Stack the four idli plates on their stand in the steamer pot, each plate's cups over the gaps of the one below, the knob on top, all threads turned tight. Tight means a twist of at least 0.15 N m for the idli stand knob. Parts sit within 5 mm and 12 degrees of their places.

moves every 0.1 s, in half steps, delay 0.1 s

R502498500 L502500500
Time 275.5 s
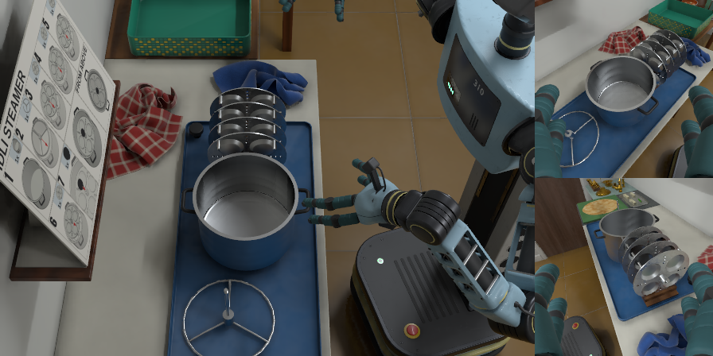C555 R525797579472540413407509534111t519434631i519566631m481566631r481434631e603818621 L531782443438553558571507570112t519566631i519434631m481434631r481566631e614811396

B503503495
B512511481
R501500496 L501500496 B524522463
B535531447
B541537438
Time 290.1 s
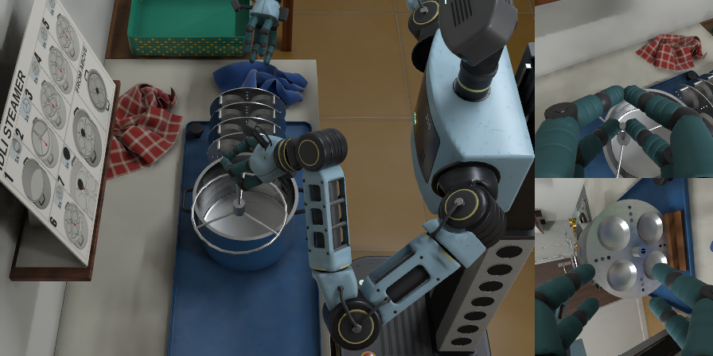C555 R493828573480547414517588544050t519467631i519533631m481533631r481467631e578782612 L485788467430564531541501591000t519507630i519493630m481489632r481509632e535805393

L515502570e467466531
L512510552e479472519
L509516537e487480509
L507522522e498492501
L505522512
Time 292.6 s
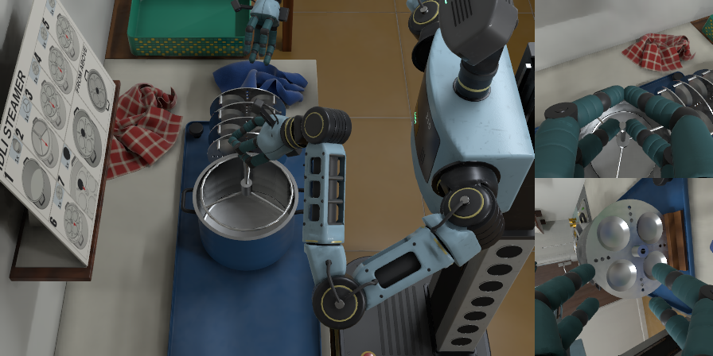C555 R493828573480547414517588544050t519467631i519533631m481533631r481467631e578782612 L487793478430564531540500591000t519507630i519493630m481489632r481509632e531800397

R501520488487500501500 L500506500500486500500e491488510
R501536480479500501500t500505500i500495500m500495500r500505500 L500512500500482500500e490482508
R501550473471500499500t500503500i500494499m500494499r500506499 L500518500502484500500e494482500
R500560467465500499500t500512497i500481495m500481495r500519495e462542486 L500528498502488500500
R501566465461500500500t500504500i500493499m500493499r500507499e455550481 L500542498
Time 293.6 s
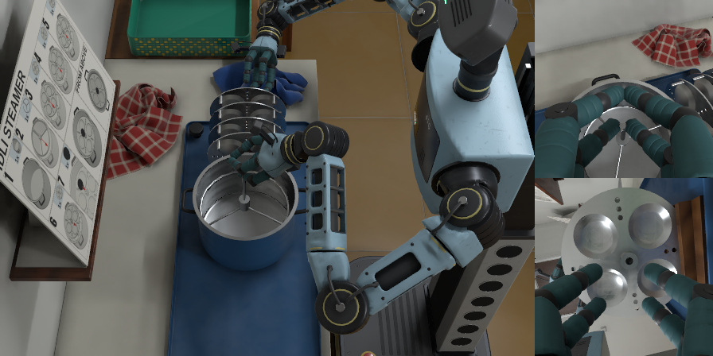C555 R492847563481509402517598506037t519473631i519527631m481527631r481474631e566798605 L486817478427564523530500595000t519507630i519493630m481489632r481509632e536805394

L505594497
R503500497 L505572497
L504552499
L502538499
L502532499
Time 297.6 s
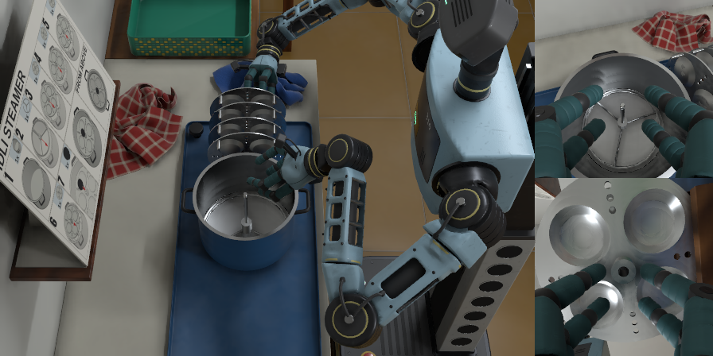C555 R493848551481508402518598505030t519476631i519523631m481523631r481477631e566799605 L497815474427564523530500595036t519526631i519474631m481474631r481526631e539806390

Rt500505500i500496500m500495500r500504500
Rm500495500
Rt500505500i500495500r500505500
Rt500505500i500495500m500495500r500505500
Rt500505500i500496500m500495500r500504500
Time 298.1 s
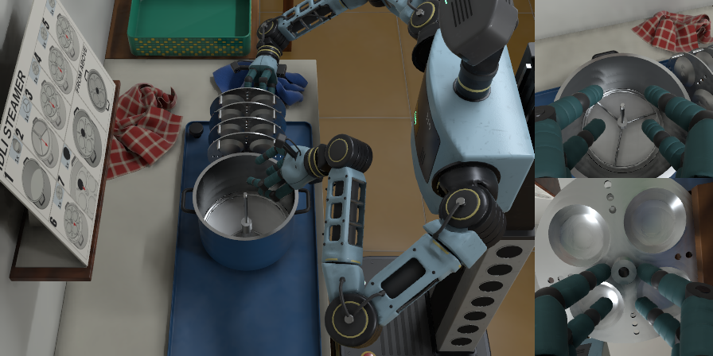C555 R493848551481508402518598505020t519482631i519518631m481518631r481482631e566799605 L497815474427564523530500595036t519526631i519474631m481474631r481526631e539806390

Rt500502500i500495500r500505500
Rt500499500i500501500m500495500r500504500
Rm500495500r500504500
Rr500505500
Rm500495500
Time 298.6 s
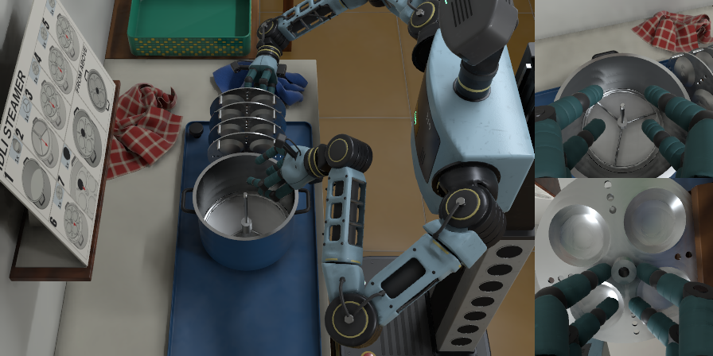C555 R493848551481508402518598505020t519482631i519519631m481511631r481488631e566799605 L497815474427564523530500595036t519526631i519474631m481474631r481526631e539806390

Rm500495500r500505500
Rm500495500r500505500
Rm500496500r500505500
Rt500504498i500495498m500496498r500504498
Rt500510497i500486495m500488494r500512494
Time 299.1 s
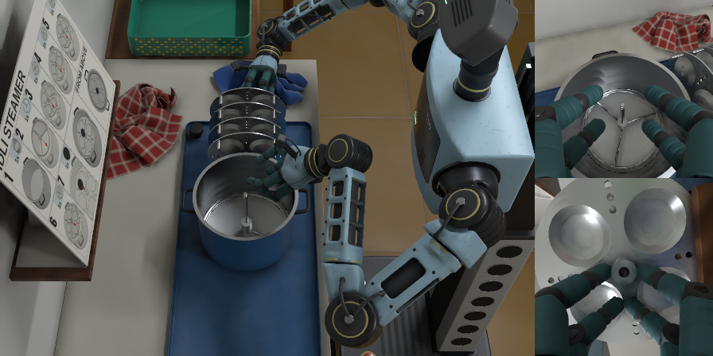C555 R493848551481508402518598505019t519482631i519518631m481507631r481493631e566799605 L497815474427564523530500595036t519526631i519474631m481474631r481526631e539806390

Rt500515494i500478491m500480489r500519489
Rt500515494i500477490m500479488r500520488
hold
hold
R502480499 L499498487500506500500t500511500i500489500m500489500r500511500
R502460499 L497494479502514500500t500523500i500477500m500477500r500523500
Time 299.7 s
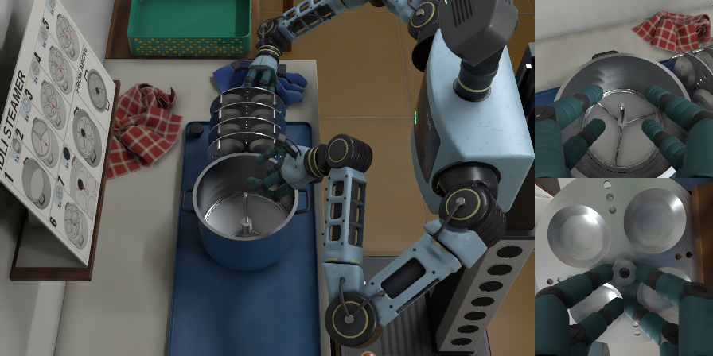C555 R493848551481508402518598505015t519485630i519516630m481505630r481494630e566799605 L497815474427564524531500595040t519528631i519472631m481472632r481528631e539806389

R502440499506500501500 L495490462503526503500t500525500i500475500m500475500r500525500
R502430499514500501500 L494486451505534503500m500482499
R501424502526500502500 L494486443507540506500
R503420505537500501500 L492486440507542506500r500504499
R502418507543500501500 L490484440509544506500
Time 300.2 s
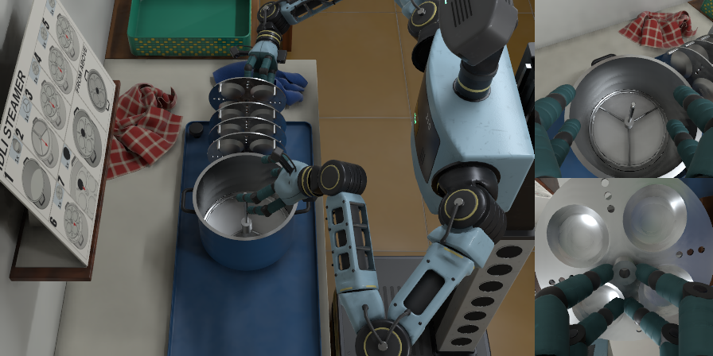C555 R493834551481521404518597517015t519485630i519516630m481505630r481494630e572789610 L495813465433562542552498585089t519553631i519448631m481448631r481552631e554799371

R500418506545500501500 L490484442509546506500
R500420498545498501500 L488482441509546506500
R500424490545498501500 L488482439509544506500
R501430478545498501500 L486482439509544506500
R501436469547500502500 L486482441509544504500
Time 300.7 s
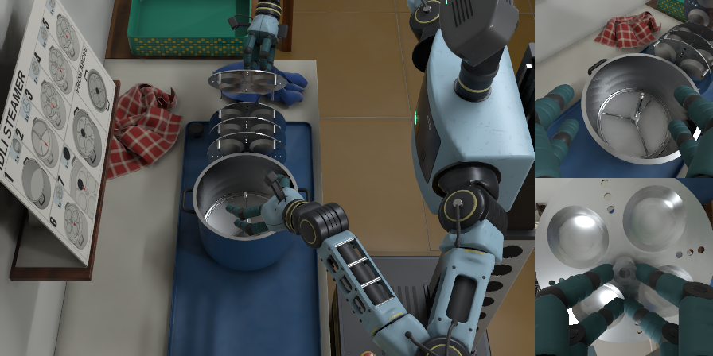C555 R493819551481551416517586549015t519485630i519516630m481505630r481494630e578780612 L494810454449556565577497563090t519553631i519447631m481447631r481553631e571787360

R501440461547500502500 L484482440509544506500
R501442455547500502500 L486482443509544506500
R502448445545500501500 L487482443509544506500
R503454431545500501500 L489484446509546506500
R502464410545500503500e408496471 L489484446509546506500
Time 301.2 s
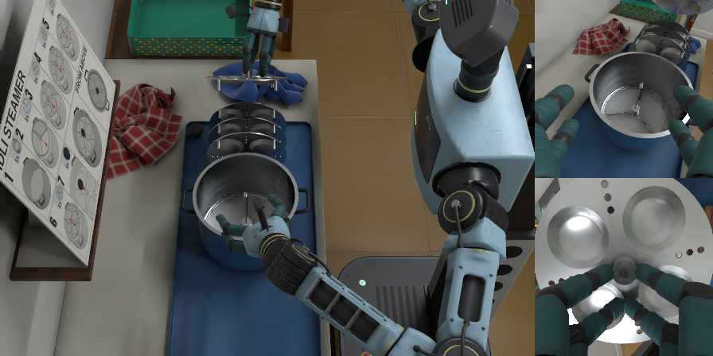C555 R493808539481579441516562577015t519485630i519516630m481505630r481494630e570780610 L490806440473550582595497533090t519553631i519447631m481447631r481553631e573786360

R501476389543498502500e389494456 L489484446509546506500
R501488374541498502500e373486437 L489484446509544504500
R503496367539498501500 L490486450507540504500
R503500365536498503500 L493488461505532503500
R504500363536498503500 L498492475503524503500
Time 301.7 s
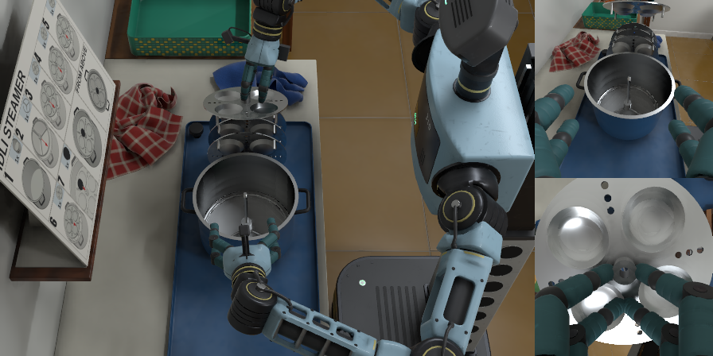C555 R492806516481592464515539591015t519485630i519516630m481505630r481494630e544777596 L488803431495544589600499506090t519553631i519447631m481447631r481553631e565791363

R505500363534498502500 L501494486
R505500363534498502500
R505502365534498502500
R504508369534498502500
R504532386532498504500
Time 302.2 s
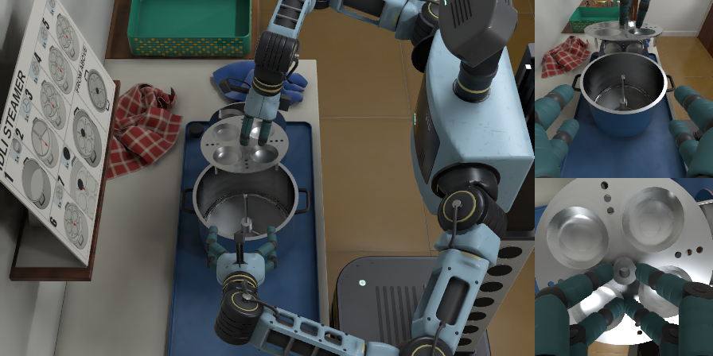C555 R492807485481598492513511599015t519485630i519516630m481505630r481494630e524770565 L488802428500544590600500500090t519553631i519447631m481447631r481553631e563792364

R504560410526498502500
R503580447518500502500
R501586478
R503574497
R503558503500500500500
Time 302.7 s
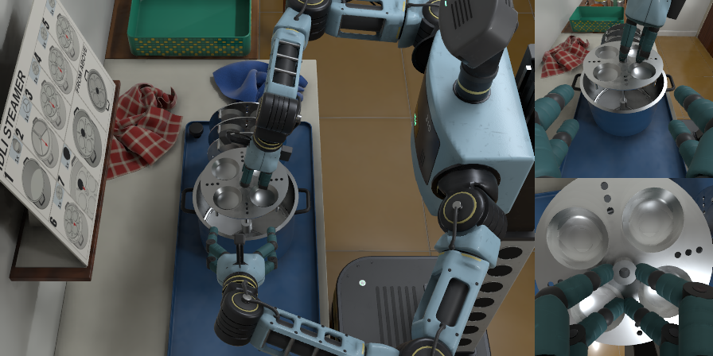C555 R493823475479598503513500599015t519485630i519516630m481505630r481494630e520773549 L488802429500544590600500500090t519553631i519447631m481447631r481553631e563792364

R503534505
R503516503
hold
hold
hold
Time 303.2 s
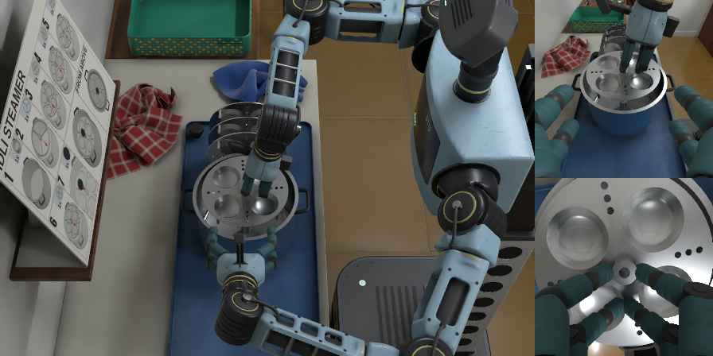C555 R493826475479598503513500599015t519485630i519516630m481505630r481494630e520775549 L488803428500544590600500500090t519553631i519447631m481447631r481553631e563792364

hold
hold
L503500505
R503498505 L502500507
hold
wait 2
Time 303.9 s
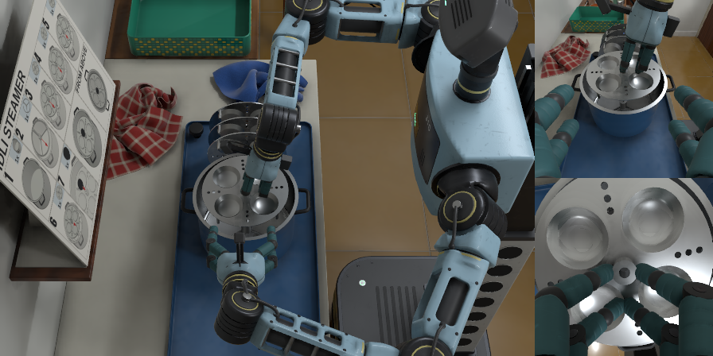C555 R493826476479598503513500599015t519485630i519516630m481505630r481494630e520775549 L488803429500544590600500500090t519553631i519447631m481447631r481553631e562792364

L501498502
hold
Rt500515494i500475488m500478486r500522487
R502504500501502502500t500523488i500464477m500467474r500533475
R502510499503508503500t500527485i500459471m500462468r500537469
R503516497t500528484i500459470r500537468
R502518499502506500500t500527485m500463468
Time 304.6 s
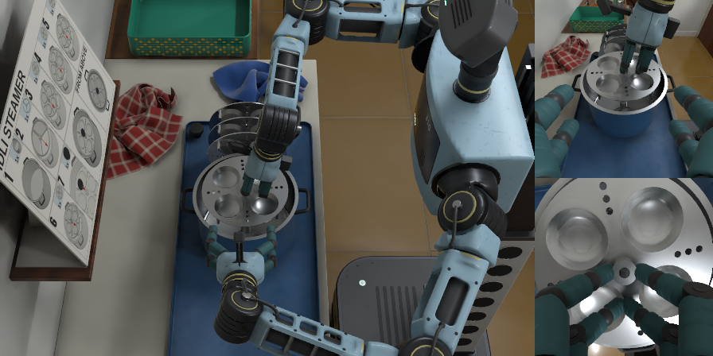C555 R493828476479598505515499599014t518486630i519516630m481504630r481495630e520775548 L488803429500544590600500500090t519553631i519447631m481447631r481553631e562792365

R502518500
R501518502
R503514503
hold
hold
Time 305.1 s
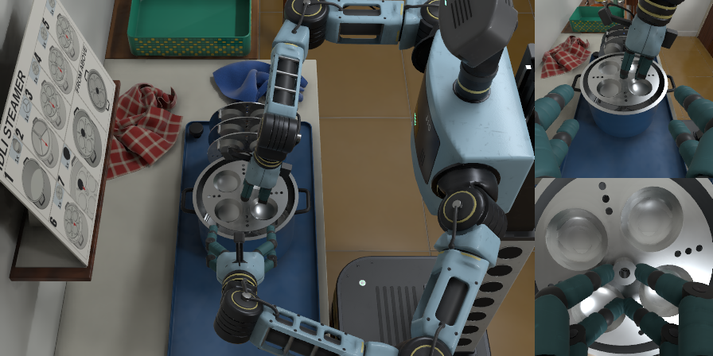C555 R493832475479598506517498599014t518486630i519516630m481504630r481495630e520777547 L488803429500544590600500500090t519553631i519447631m481447631r481553631e562792365

hold
R501514502
R501534502
R501558502
R503572503
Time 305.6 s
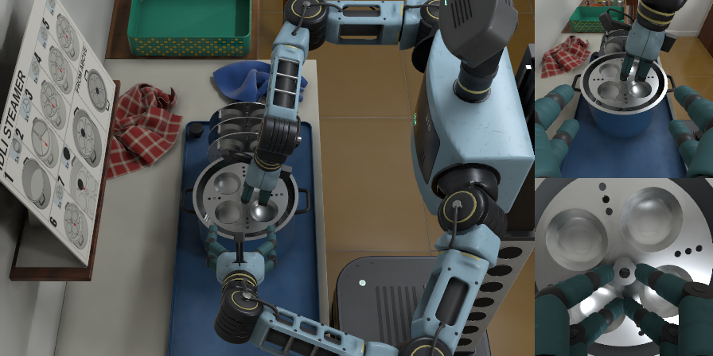C555 R493835475479598506517498599014t518486630i519516630m481504630r481495630e520779547 L488803429500544590600500500090t519553631i519447631m481447631r481553631e562792365

R503580503
R503582503
R503576503
R503564503
R503548503
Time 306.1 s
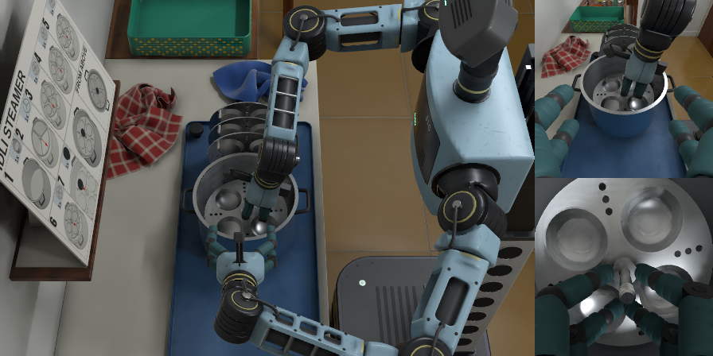C555 R493854476479598506517498599014t518486630i519516630m481504630r481495630e521787546 L488803429500544590600500500090t519553631i519447631m481447631r481553631e562792365

R503536503
R503520503
hold
hold
hold
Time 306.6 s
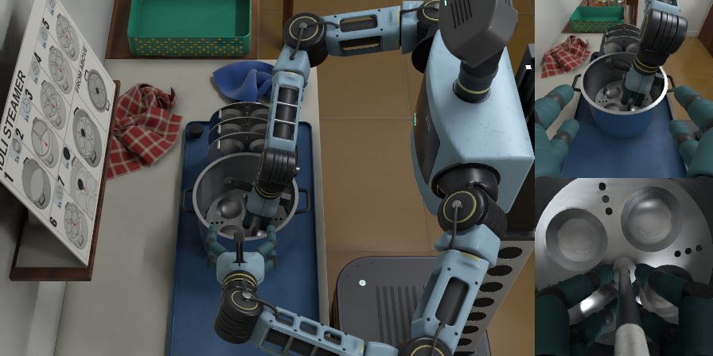C555 R493859476479598505517498599014t518486630i519516630m481504630r481495630e521789546 L488803429500544590600500500090t519553631i519447631m481447631r481553631e562792365

R501500502t500521490i500466480m500470478r500530478
Rt500507497i500487495m500489494r500511494
Rt500499500i500501500m500501500r500499500
Rt500497500i500503500m500503500r500497500
Rt500496500i500505500m500505500r500495500
Rt500490500i500509500m500516500r500486500
Rt500491501r500486501
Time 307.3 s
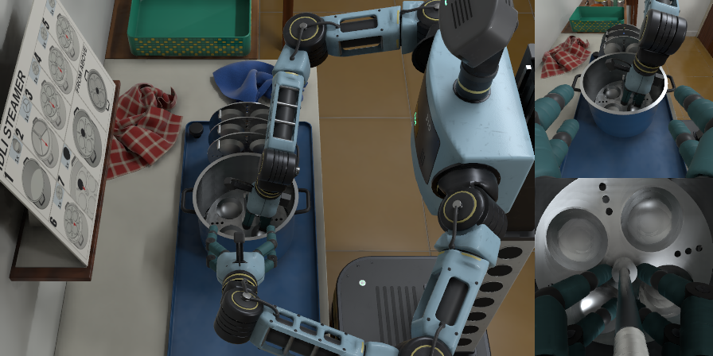C555 R493859476479598505517498599026t518479630i519521631m481511630r481488630e521789546 L488803429500544590600500500090t519553631i519447631m481447631r481553631e562792365

Rt500497501i500502501
R501494502t500498500i500502500m500510500r500491500
R501478502t500499500
R501456502i500502500r500495500
R502426500
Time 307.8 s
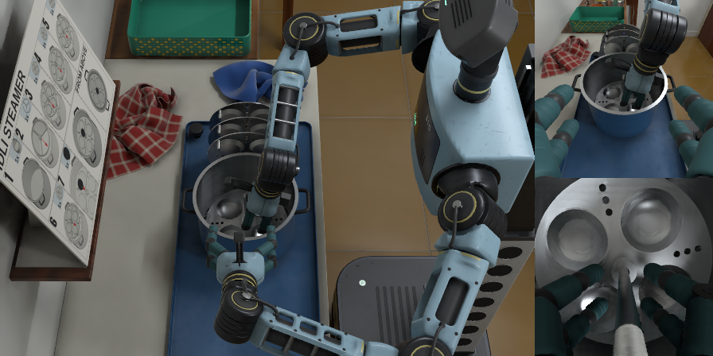C555 R493857476479598505517498599036t518474631i519526631m481526631r481475631e521788546 L488803429500544590600500500090t519553631i519447631m481447631r481553631e562792365

R502402500
R504386501
R503378503
R501376502
R500378508498500500500
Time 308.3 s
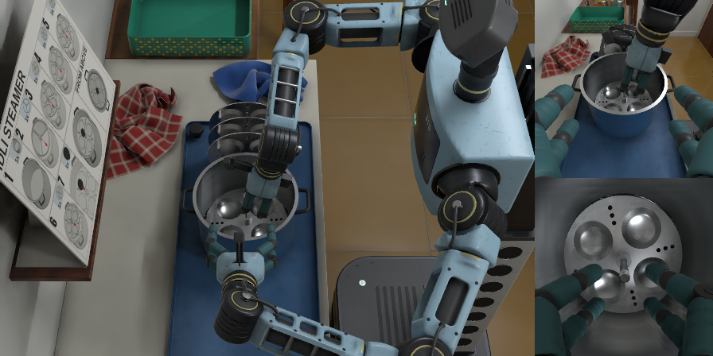C555 R493836476478598505517499599037t518474631i519527631m481527631r481473631e520778548 L488803429500544590600500500090t519553631i519447631m481447631r481553631e562792365

R501384527492500500500
R501396554482500499500
R501422585469500499500
R501450610462498497500
R502470622455498497500
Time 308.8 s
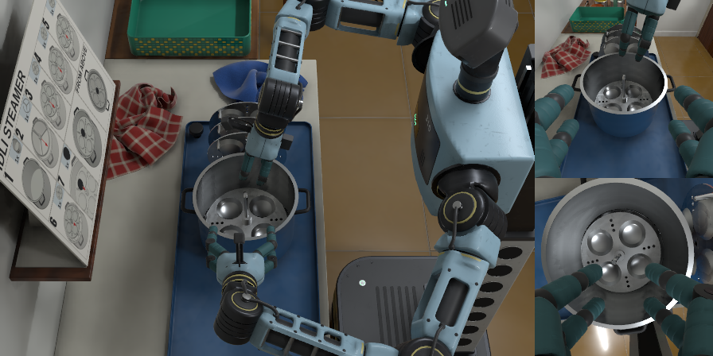C555 R493813487479597490516514598037t518474631i519527631m481527631r481473631e524772566 L488803429500544590600500500090t519553631i519447631m481447631r481553631e562792365

R501480626453498497500
R502484624453500498500
R502484624453500498500
R502484624455500499500
R502486624455498497500
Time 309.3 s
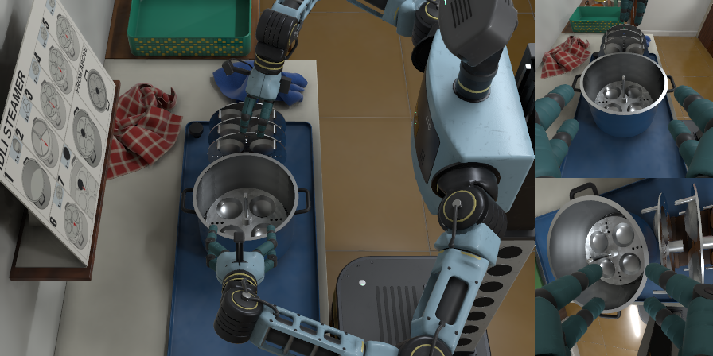C555 R493809509480590460516543589037t518474631i519527631m481527631r481473631e545780597 L488803429500544590600500500090t519553631i519447631m481447631r481553631e562792365

R500486624453498497500
R500488622453498498500
R499492617453500498500
R501502610453500498500
R501518595453498498500
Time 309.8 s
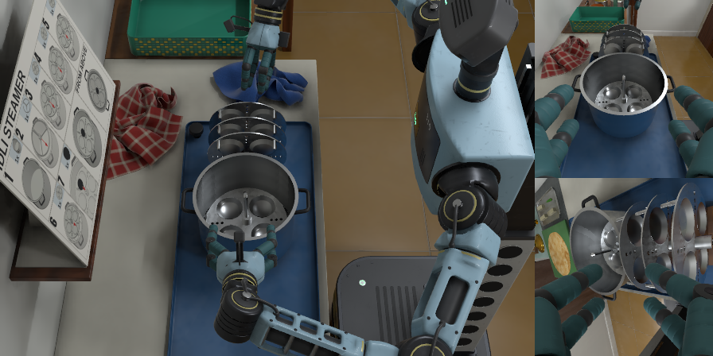C555 R493807536482569430516572567037t518473631i519527631m481527631r481473631e570781610 L488803429500544590600500500090t519553631i519447631m481447631r481553631e562793365

R500534581453498498500
R501554562453498498500
R500570549453500498500
R501582537455500499500
R502592532455500499500
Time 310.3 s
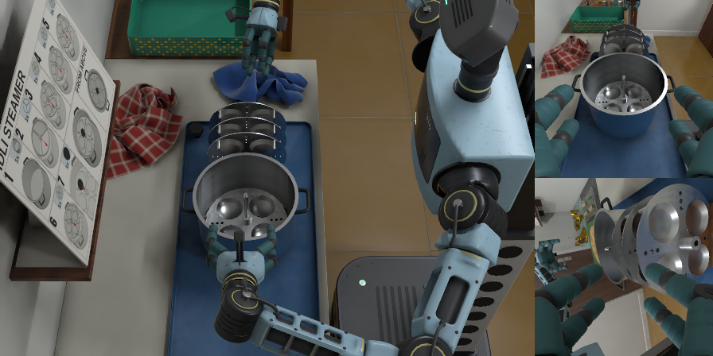C555 R492817550484541410516591539037t518473631i519527631m481527631r481473631e576782611 L488803429500544590600500500090t519553631i519447631m481447631r481553631e562793365

R502598525455500499500
R501604519455500499500e453560480
R502610507461500500500
R503610497469500500500
R503592488482500499500
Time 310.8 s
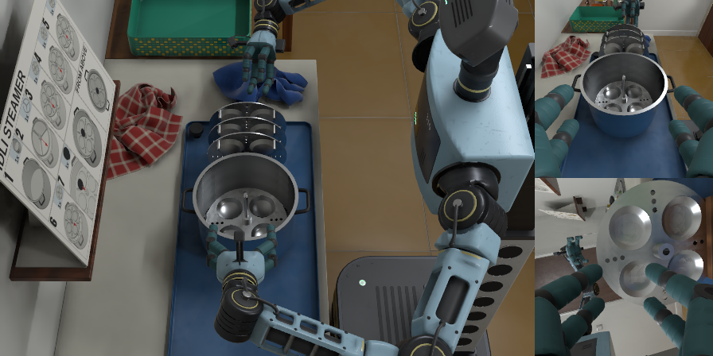C555 R492839553484512402517598509037t518474631i519527631m481527631r481473631e568795607 L488803430500544590600500500090t519553631i519447631m481447631r481553631e562793365

R503568486490500500500
R502538490
hold
hold
hold
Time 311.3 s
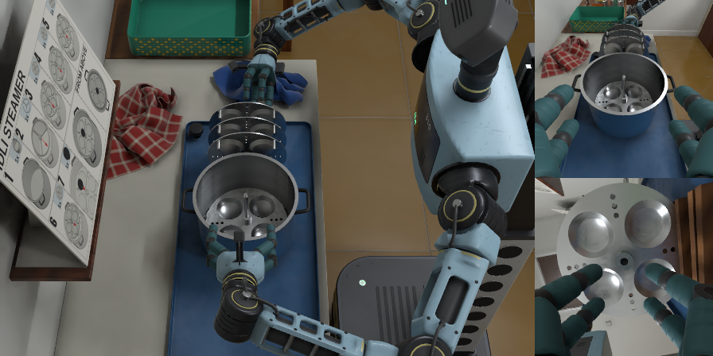C555 R492848551484507401517598504037t518474631i519527631m481527631r481473631e565801604 L488803429500544590600500500090t519553631i519447631m481447631r481553631e562793365

hold
hold
R502498499
hold
R500498498
R500498498
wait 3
R502500482t500503500i500497500m500496500r500504500
R504500466i500494499m500494500r500506499
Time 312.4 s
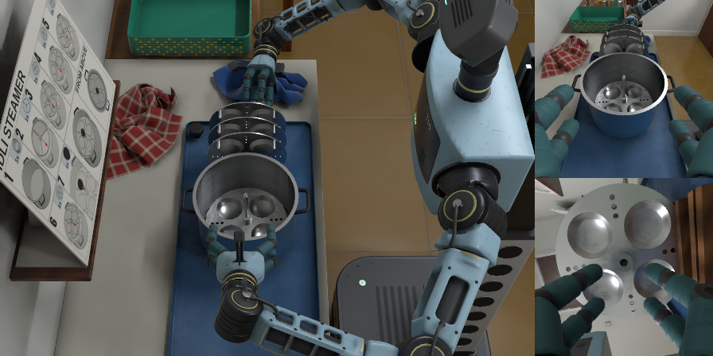C555 R492848551484507401517598504036t518474631i519527631m481527631r481473631e565801604 L488803429500544590600500500090t519553631i519447631m481447631r481553631e562793365

R503500453498500500500i500497500m500497500r500503500
R504500451t500505499i500492498m500493498r500507498
R502500457t500500501i500500501m500500501r500499500
R503500464t500499501m500501501
R503500478i500503501r500497501
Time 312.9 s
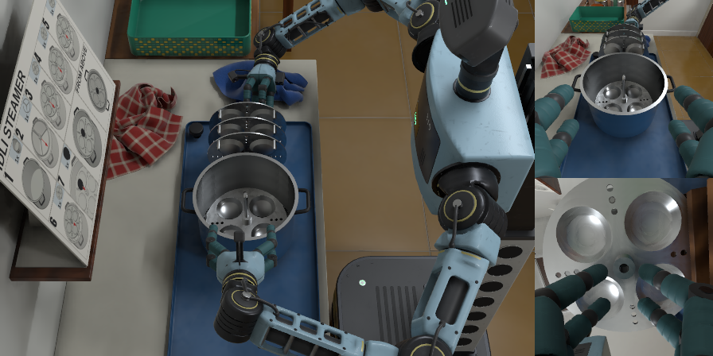C555 R492848542484506401517598504027t518478631i519521631m481521630r481479630e564802603 L488803429500544590600500500090t519553631i519447631m481447631r481553631e562793365

hold
hold
Rt500506500i500494500m500495500r500504501
Ri500494500r500505500
Rt500506500m500494500r500505500
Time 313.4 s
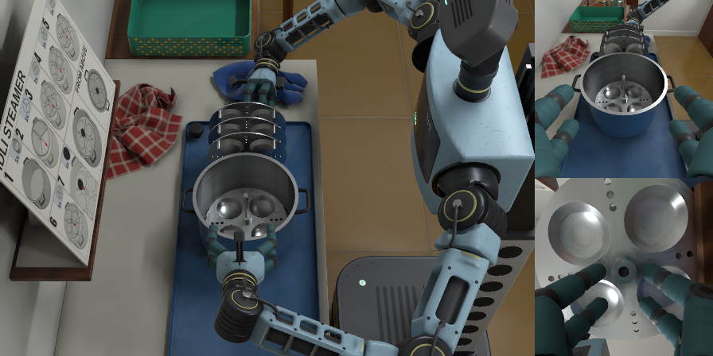C555 R493848540484506401517598504025t518479632i519521631m481521631r481478631e565802603 L488803429500544590600500500090t519553631i519447631m481447631r481553631e562793365

Rt500506500i500494500m500494500r500506500
Rt500504500i500494500m500495500r500505500
Rt500501500i500499500m500494500r500505500
Rt500500499m500494500r500505500
Rm500494500r500505500
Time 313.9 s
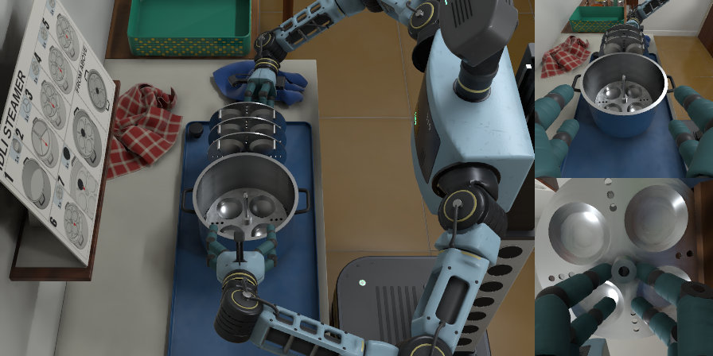C555 R493848540484506401517598504018t518483632i519518632m481513631r481485631e565802603 L488803429500544590600500500090t519553631i519447631m481447631r481553631e562793365

Rm500494500r500505500
Ri500499499m500494500r500505500
Rr500505500
Rr500505500
Rt500504499i500493498m500495498r500505498
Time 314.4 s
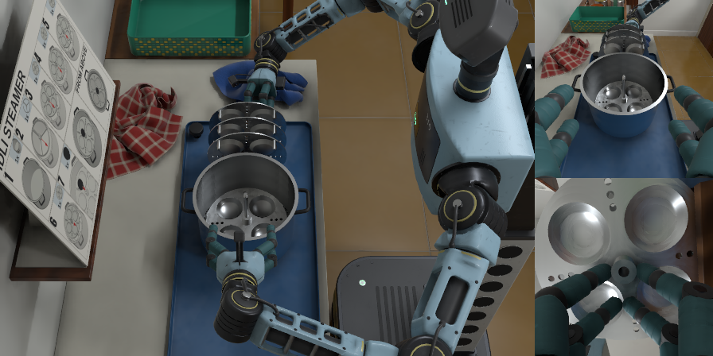C555 R493848540484506401518598504018t518483631i519517631m481506632r481493631e565802603 L488803429500544590600500500090t519553631i519447631m481447631r481553631e562793365

Rt500510497i500485495m500487493r500512494
Rt500515494i500477490m500479487r500520488
Rt500515493i500477489m500478486r500520487
Rt500515493i500476489m500478487r500521488
Rt500515494r500520488
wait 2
R502480500
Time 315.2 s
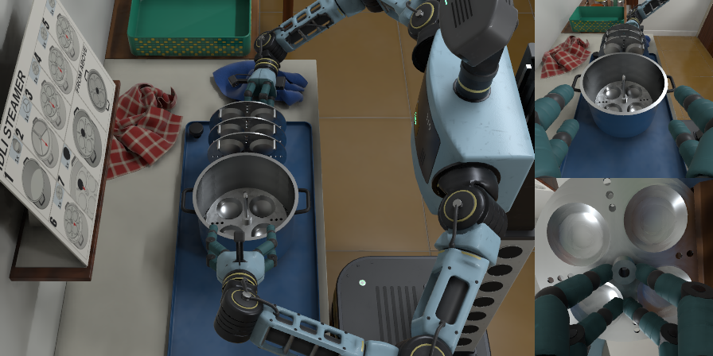C555 R493848540484507401518598504015t518485630i519516631m481504630r481494630e565802603 L488803429500544590600500500090t519553631i519447631m481447631r481553631e562793365

R502458500502498500500
R502438500508498502500
R501428502516498502500
R501420504528498503500
R500416506539496501500
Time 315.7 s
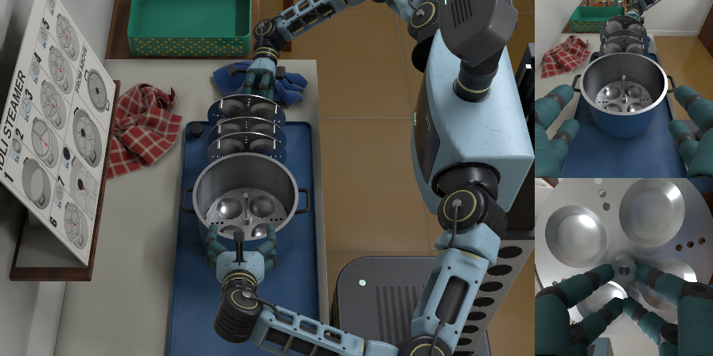C555 R493835541486518403517597515015t518485630i519516631m481504630r481494630e568794607 L488803429500544590600500500090t519553631i519447631m481447631r481553631e562793365

R500414508545496501500
R500416506547494502500
R500418498549492504500
R501422488549492504500
R500430475549490504500
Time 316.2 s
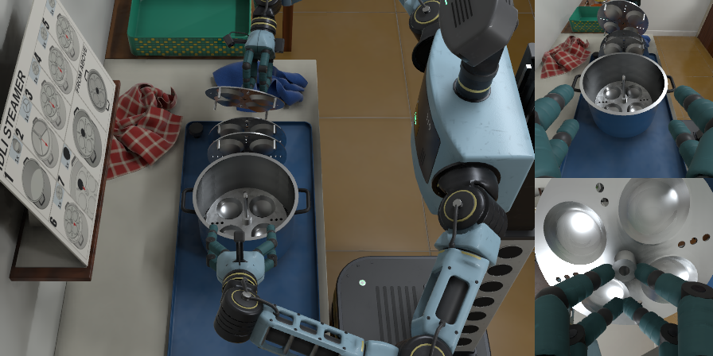C555 R493819541490550414514586549015t518485630i519516631m481504630r481494630e572784610 L488803429500544590600500500090t519553631i519447631m481447631r481553631e562793365

R501436465546490505500
R500440459546488505500
R501442455546488507500e441482481
R501448447546484507500
R500456436545480511500
